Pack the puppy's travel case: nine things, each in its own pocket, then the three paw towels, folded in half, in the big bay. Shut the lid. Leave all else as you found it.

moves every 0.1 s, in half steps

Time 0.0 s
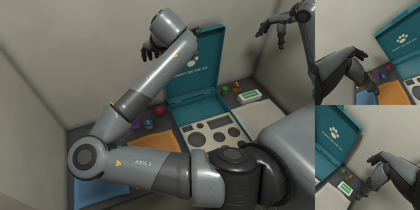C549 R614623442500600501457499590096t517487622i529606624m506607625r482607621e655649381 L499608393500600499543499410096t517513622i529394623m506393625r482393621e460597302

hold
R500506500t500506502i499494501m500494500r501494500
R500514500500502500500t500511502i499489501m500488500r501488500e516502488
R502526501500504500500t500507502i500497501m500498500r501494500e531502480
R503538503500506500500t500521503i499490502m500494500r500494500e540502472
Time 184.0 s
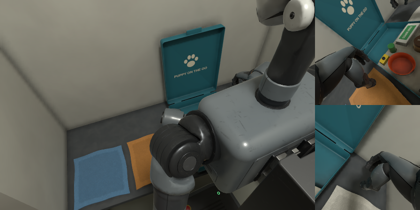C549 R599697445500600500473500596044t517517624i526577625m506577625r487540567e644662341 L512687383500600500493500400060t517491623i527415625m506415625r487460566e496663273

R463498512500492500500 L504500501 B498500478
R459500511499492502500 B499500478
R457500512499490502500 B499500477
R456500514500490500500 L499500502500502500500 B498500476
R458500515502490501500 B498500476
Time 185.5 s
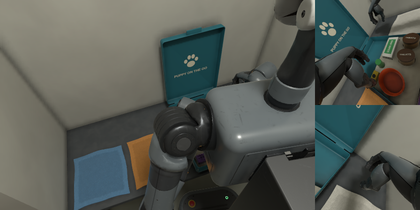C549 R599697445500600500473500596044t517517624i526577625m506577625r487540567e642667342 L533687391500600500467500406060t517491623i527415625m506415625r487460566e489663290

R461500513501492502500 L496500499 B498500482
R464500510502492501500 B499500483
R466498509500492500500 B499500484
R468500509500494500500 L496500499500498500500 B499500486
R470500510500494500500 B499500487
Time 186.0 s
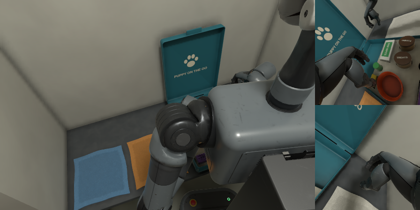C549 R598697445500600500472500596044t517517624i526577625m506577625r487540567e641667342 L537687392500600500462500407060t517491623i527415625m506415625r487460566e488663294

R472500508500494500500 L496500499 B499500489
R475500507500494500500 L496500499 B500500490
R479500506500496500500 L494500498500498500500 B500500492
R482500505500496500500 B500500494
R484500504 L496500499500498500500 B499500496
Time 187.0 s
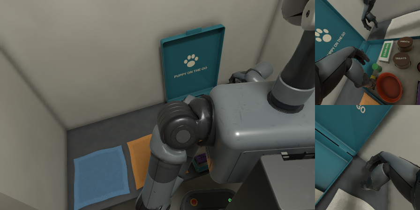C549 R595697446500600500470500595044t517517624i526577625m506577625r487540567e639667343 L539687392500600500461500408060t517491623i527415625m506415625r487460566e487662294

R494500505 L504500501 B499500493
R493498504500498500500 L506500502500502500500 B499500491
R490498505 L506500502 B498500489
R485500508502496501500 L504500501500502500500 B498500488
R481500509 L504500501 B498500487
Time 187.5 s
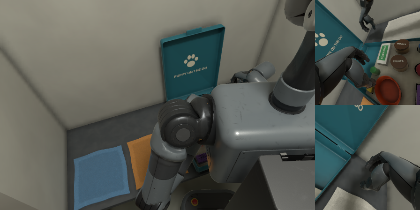C549 R597697445500600501471499596044t517517624i526577625m506577625r487540567e639667342 L543687392500600500456500410060t517491623i527415625m506415625r487460566e486663297

R477500508500496500500 L504500501500502500500 B498500485
R474500509500494500500 L504500501 B498500484
R474500511500494500500 L504498501500502500500 B498500482
R471500512500494500500 L504498501 B497500481
R466500515500492500500 L504500501 B497500480
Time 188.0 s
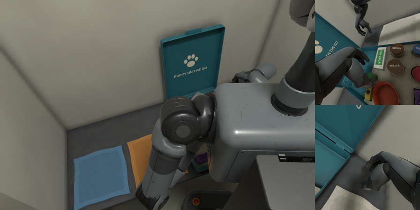C549 R599697445500600500473500596044t517517624i526577625m506577625r487540567e639667340 L550687393500600500449500414060t517491623i527415625m506415625r487460566e486663302

R464500514499492502500 L504500499 B497500480
R462498516499492502500 L502500501500502500500 B497500479
R462500516500492500500 L502500501 B497500477
R462500516500492500500 L502500501 B497500476
R459500517500492500500 L504500501 B496500476
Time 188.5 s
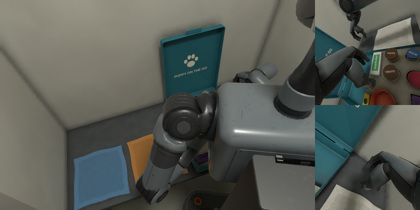C549 R600697445500600500473500596044t517517624i526577625m506577625r487540567e637666339 L558687392500600500441500419060t517491623i527415625m506415625r487460566e486663308

R457498517502492501500 B496500477
R456498516502490501500 L501500498 B496500476
R455500518500490500500 B497500476
R454500520500490500500 L500500500 B497500476
R455500518500490500500 B497500477
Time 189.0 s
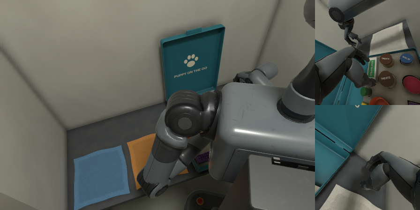C549 R600697445500600500473500596044t517517624i526577625m506577625r487540567e636664338 L565687390500600500434500425060t517491623i527415625m506415625r487460566e486663313

R457500518500492500500 B496500477
R456500516502492501500 B496500477
R456500514502490501500 B497500477
R457498517500490500500 L498500499 B497500478
R459500517500492500500 L498500501 B497500480
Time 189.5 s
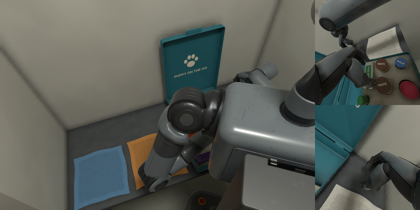C549 R600697445500600500473500596044t517517624i526577625m506577625r487540567e633661337 L572687388500600500428500431060t517491623i527415625m506415625r487460566e487663318

R459500517500492500500 L498500501 B497500481
R460500515500492500500 L496500501 B497500482
R462500514500492500500 L496500499500498500500 B498500483
R465500512500492500500 L496500499 B498500485
R469500512500494500500 L498500501 B498500486
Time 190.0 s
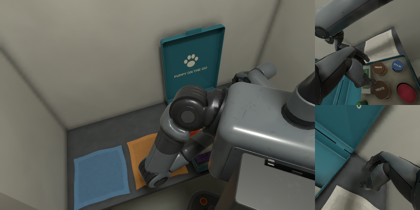C549 R599697445500600500472500596044t517517624i526577625m506577625r487540567e631658337 L576687386500600500424500435060t517491623i527415625m506415625r487460566e487663321

R472498510502494501500 L498500501 B498500487
R474498509502494501500 L496500501500498500500 B498500489
R475500507500496500500 L496500501 B499500491
R477500508500496500500 L496500501500498500500 B499500493
R481500507500496500500 L496500501 B499500494
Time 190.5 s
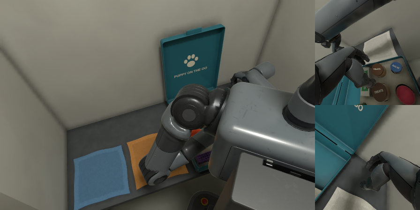C549 R597697445500600500471500596044t517517624i526577625m506577625r487540567e629656337 L578687385500600500423500437060t517491623i527415625m506415625r487460566e487663323

R486502504 L496500501500498500500 B499500496
R489498503500498500500 L494500500
R493498504 L494500500
R496500507500498500500 L496500501500498500500 B498500500
R500500513 L498500501 B495500500
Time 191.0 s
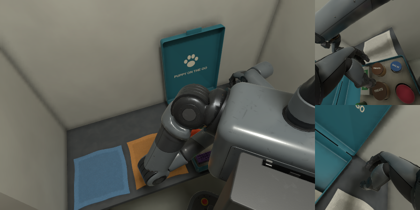C549 R595697446500600500470500595044t517517624i526577625m506577625r487540567e628655338 L577687385500600500423500436060t517491623i527415625m506415625r487460566e486662322

R506500514 B492500500
R508500515 B490500500
R509498519 B488500501
R512498524 B487500501
R513500527 B486500500
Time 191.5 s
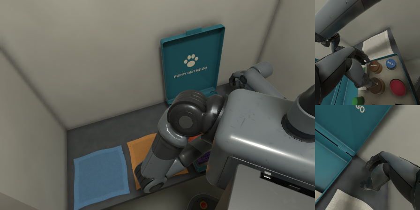C549 R595697446500600500470500595044t517517624i526577625m506577625r487540567e625651337 L574687379500600500423500436060t517491623i527415625m506415625r487460566e484662316

R513500527 B485500500
R515498527 B485500500
R515498525 B485500500
R513500525 B486500500
R510502522 B488500500
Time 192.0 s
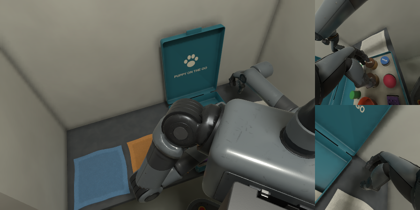C549 R595697446500600500470500595044t517517624i526577625m506577625r487540567e620645336 L571687372500600500423500436060t517491623i527415625m506415625r487460566e480662309

R509500519 B490500500
R510500516 B491500500
R507500512 B494500500
B496500500
R502500501
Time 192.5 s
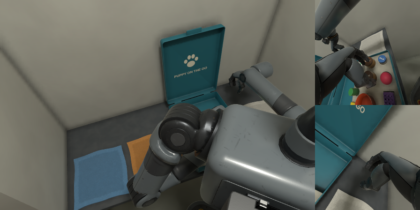C549 R595697446500600500470500595044t517517624i526577625m506577625r487540567e617641336 L569687368500600500423500436060t517491623i527415625m506415625r487460566e479662305

R507502498500502500500 B499500502
R508500500 L498500501 B500500504
R508500500 L496500501500498500500 B499500507
R510500503 L494500500e511498476 B498500510
R514500502500502500500 L492500500500498500500e527500458 B497500513
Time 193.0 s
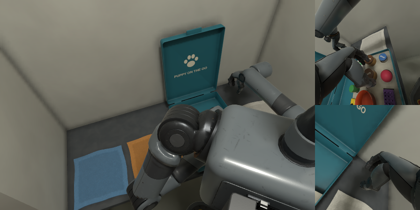C549 R593697447500600500469500595044t517517624i526577625m506577625r487540567e617641336 L566687368500600500425500433060t517491623i527415625m506415625r487460566e479662301

R518498501500504500500 L492500500500498500500e530500457 B496500515
R527500500500504500500 L494500500500498500500e527500466 B495500516
R535500500500506500500 L498496499501498498500e524500474 B495500517
R498500501500500500500 L500500500500500500500
R504502501 L503502503
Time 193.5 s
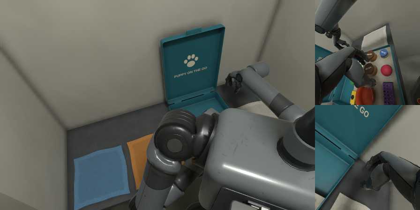C549 R591697447500600500468500595044t517517624i526577625m506577625r487540567e616641337 L561688368499600500428499430060t517491623i527415625m506415625r487460566e482662291

hold
hold
L499498498
R498500501
R495500503 L498500501
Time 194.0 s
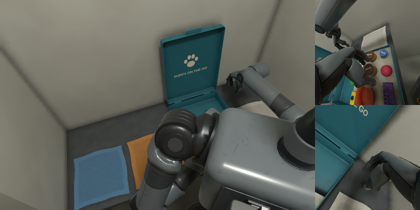C549 R591697447500600500468500595044t517517624i526577625m506577625r487540567e616641337 L562688368499600500428499430060t517491623i527415625m506415625r487460566e482662292

R498500501
L500500500
hold
hold
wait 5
L501500502
